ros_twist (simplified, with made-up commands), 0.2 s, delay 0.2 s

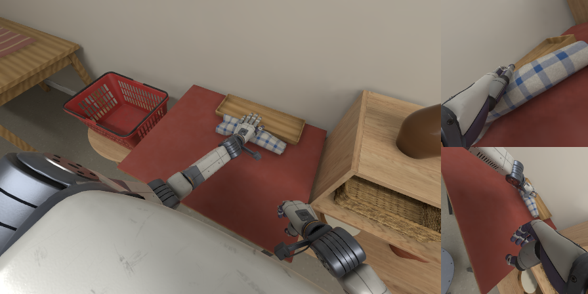R 339 -64 101, 0 0 -100, 78 62 0, 31, tips 15 24 124, 21 70 125, 4 70 125, -12 70 121, -28 71 109. L 662 194 2, 45 0 -89, -89 -1 -45, 29, tips 55 -104 74, 26 -143 97, 5 -153 102, -18 -146 96, -40 -122 86. Base. Head 30 56. Camera 112 35 729, 49 28 -82, 50 -87 0

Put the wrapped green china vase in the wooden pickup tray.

right_twist: {linear: {x: 0.000, y: 0.000, z: 0.000}, angular: {x: 0.00, y: 0.00, z: 0.00}}
right_gripper: {position: 0.031}
right_thumb: {thumb_x: 0.000, thumb_y: 0.000, thumb_z: 0.000}
right_index: {index_x: 0.000, index_y: 0.000, index_z: 0.000}
right_middle: {middle_x: 0.000, middle_y: 0.000, middle_z: 0.000}
right_ring: {ring_x: 0.000, ring_y: 0.000, ring_z: 0.000}
right_little: {little_x: 0.000, little_y: 0.000, little_z: 0.000}
left_twist: {linear: {x: -0.010, y: 0.001, z: 0.135}, angular: {x: -0.01, y: 0.09, z: 0.00}}
left_gripper: {position: 0.029}
left_thumb: {thumb_x: 0.000, thumb_y: 0.000, thumb_z: 0.000}
left_index: {index_x: 0.000, index_y: 0.000, index_z: 0.000}
left_middle: {middle_x: 0.000, middle_y: 0.000, middle_z: 0.000}
left_ring: {ring_x: 0.000, ring_y: 0.000, ring_z: 0.000}
left_little: {little_x: 0.000, little_y: 0.000, little_z: 0.000}
cmd_vel: {linear: {x: 0.000, y: 0.000}, angular: {z: 0.00}}
head: {pan: 0.00, tilt: 0.00}
